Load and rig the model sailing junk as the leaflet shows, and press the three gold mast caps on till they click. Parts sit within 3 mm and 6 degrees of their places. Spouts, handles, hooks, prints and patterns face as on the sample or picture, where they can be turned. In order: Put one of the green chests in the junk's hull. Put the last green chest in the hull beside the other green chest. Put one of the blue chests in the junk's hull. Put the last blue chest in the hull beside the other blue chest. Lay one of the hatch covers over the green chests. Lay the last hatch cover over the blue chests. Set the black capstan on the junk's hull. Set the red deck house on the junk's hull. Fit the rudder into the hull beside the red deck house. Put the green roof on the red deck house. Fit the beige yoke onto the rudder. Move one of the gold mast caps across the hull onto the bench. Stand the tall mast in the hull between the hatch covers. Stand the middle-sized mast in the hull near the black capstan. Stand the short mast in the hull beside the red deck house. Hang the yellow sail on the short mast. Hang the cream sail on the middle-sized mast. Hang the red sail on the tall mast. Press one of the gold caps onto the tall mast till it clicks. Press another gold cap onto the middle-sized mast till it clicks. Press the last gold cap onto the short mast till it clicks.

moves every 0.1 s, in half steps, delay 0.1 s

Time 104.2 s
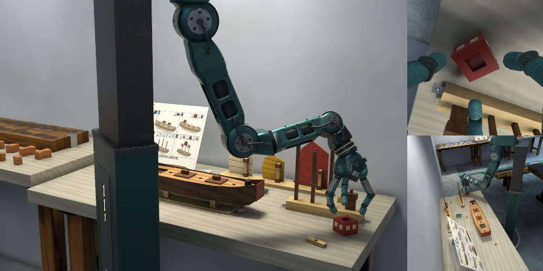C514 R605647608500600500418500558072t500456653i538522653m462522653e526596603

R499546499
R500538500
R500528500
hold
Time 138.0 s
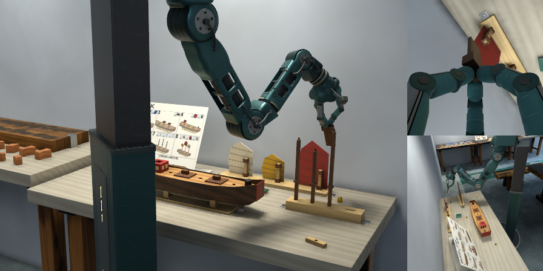C514 R599598673518592535402516510005t500490652i510506652m491505653e530589623

R403534541497502514500m512492493
R397532511494502517500m512491493
R394530488491502520500i489493494m512491492
R396530470488500525500i490493494m512491492
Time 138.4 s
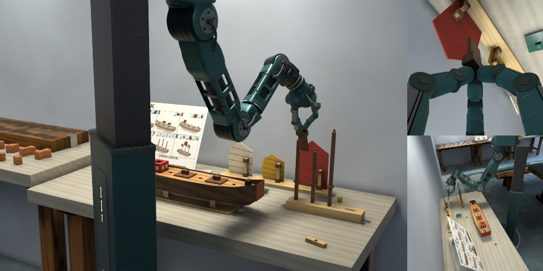C514 R580605683511594532401508512005t500490652i510506652m491505653e521591626

R398530460487500527500t500510495i488492493m514490491
R402534456485500528500t500511494i486491491m515489490
R405544456484500529500t500512494m516489489
R413558459484500532500i486491491m516489489
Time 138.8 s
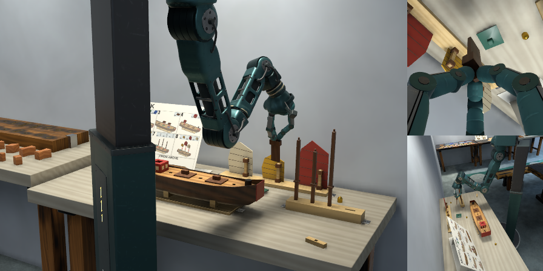C514 R558612675495597524401492513005t500490652i509505652m491505653e513595622

R424570465482500531500t500510495i488493493m514490491
R443584472484498529500t500508496i490493494m512491493
R459590481487498524500i491494494m511491493
R478576488491500514500i490493494m512491492
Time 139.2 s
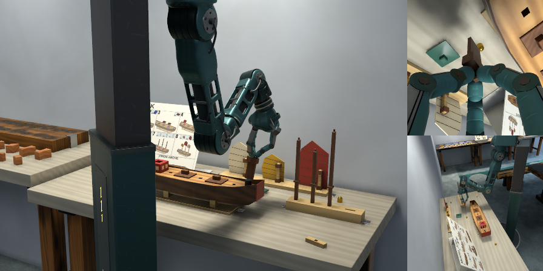C514 R541626667475596513405473515005t500490652i510506652m491505653e507598615

R490552496t500510495i488492493m514489491
R499528499t500511494i486491492m515489490
R500510500500500500500t500508496i491494495m511491493
Rm511491493
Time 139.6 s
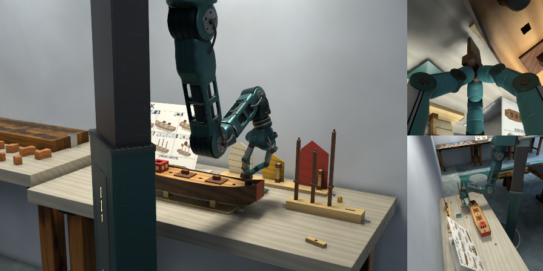C514 R538638666468594509407467516005t500490652i509505652m491505653e505599612

Ri491494494m511491493
Ri491494494m511491493
R501492499i490494494m511491493e499492499
R500480497m511491493e499480499
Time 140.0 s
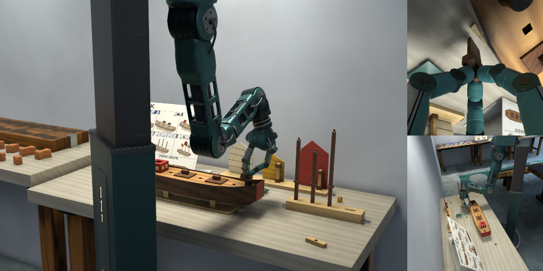C514 R538638666468594509407467516005t500490652i510506652m491505653e505599612

R499464499m511491493e499466499
R500454500m511491493e501458501
R501446501m511491493e503454503
R500448500m511490493e501454501
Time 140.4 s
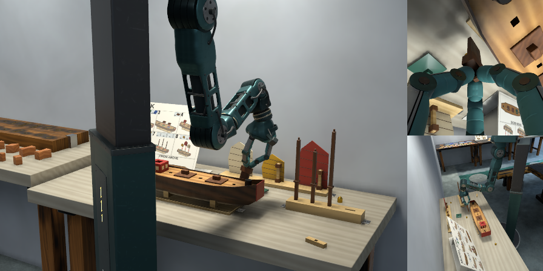C514 R538630666468594509407467516005t500490652i510506652m491505653e505593612

R500450500m511490493e501454501
R500456500m511490493e500456500
R500458500i491494495m511490493e500458500
R500460500i491494495m511490493e500458500
